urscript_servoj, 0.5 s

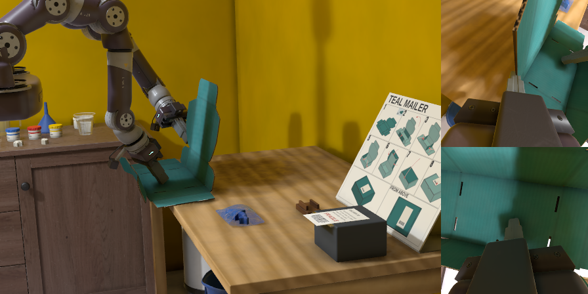R joints -20 56 35 93 -2 -37 1, 468 -34 801, 51 20 -84, 36 -93 0, 0. L joints 14 60 40 48 74 52 -139, 587 155 870, 32 -70 -64, -91 -41 -1, 0. Torso joints 785. Base. Camera 132 -2035 1322, 24 95 -21, 97 -25 -4
servoj([-0.3419, 0.9704, 0.6111, 1.6283, -0.0332, -0.6521, 0.0089]) # right
rq_move(255) # right
servoj([0.2492, 1.0390, 0.7034, 0.8309, 1.2847, 0.9029, -2.4321]) # left
rq_move(255) # left
set_torso([0.785])
set_base([0.000, 0.000, 0.0000])

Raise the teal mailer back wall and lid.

servoj([-0.3381, 0.9983, 0.6075, 1.6042, -0.0386, -0.6405, 0.0115]) # right
rq_move(254) # right
servoj([0.2357, 0.9107, 0.7778, 0.9483, 1.1242, 0.9456, -2.5154]) # left
set_torso([0.784])
set_base([0.000, 0.000, 0.0003])
